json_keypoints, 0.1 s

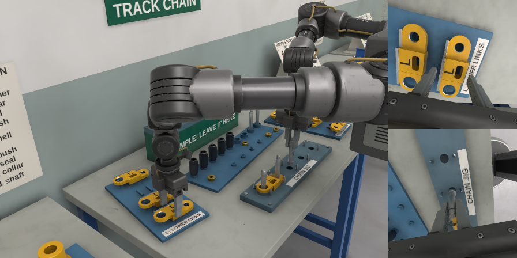R 380 -22 114, 0 0 -100, -100 -5 0, 15. L 511 420 51, 1 1 -100, -99 14 -1, 62. Base. Camera -112 947 667, 64 -65 -42, -73 -68 -4
{"right": {"points": [379.6, -22.6, 234.5, 397.2, -21.6, 114.5, 362.2, -23.2, 114.5]}, "left": {"points": [510.3, 419.5, 170.6, 470.7, 426.0, 50.4, 551.6, 414.8, 50.8]}, "base": [0.0, 0.0, 0.000]}

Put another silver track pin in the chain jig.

{"right": {"points": [379.9, -22.4, 229.3, 389.9, -21.7, 109.3, 369.9, -22.7, 109.3]}, "left": {"points": [511.1, 418.9, 157.3, 471.5, 425.5, 37.1, 552.4, 414.2, 37.6]}, "base": [0.2, 0.0, 0.000]}
